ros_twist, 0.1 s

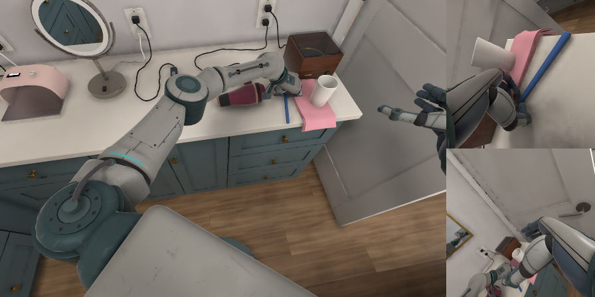R 520 -147 321, 54 80 -28, 83 -56 0, 93, tips 15 -10 122, 21 103 119, 4 105 123, -13 105 119, -28 101 98. L 762 97 2, 37 17 -91, -37 93 2, 9, tips 17 -28 104, 18 -67 105, 6 -36 87, -9 -31 78, -19 -32 70. Camera 109 32 607, 44 24 -86, 48 -88 0

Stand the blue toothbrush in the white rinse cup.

right_twist: {linear: {x: 0.000, y: 0.000, z: 0.000}, angular: {x: 0.00, y: 0.00, z: 0.00}}
right_gripper: {position: 0.093}
right_thumb: {thumb_x: 0.000, thumb_y: 0.000, thumb_z: 0.000}
right_index: {index_x: 0.000, index_y: 0.000, index_z: 0.000}
right_middle: {middle_x: 0.000, middle_y: 0.000, middle_z: 0.000}
right_ring: {ring_x: 0.000, ring_y: 0.000, ring_z: 0.000}
right_little: {little_x: 0.000, little_y: 0.000, little_z: 0.000}
left_twist: {linear: {x: -0.005, y: -0.005, z: -0.045}, angular: {x: 0.00, y: 0.00, z: 0.00}}
left_gripper: {position: 0.009}
left_thumb: {thumb_x: 0.000, thumb_y: 0.000, thumb_z: 0.000}
left_index: {index_x: 0.000, index_y: 0.000, index_z: 0.000}
left_middle: {middle_x: 0.000, middle_y: 0.000, middle_z: 0.000}
left_ring: {ring_x: 0.000, ring_y: 0.000, ring_z: 0.000}
left_little: {little_x: 0.000, little_y: 0.000, little_z: 0.000}
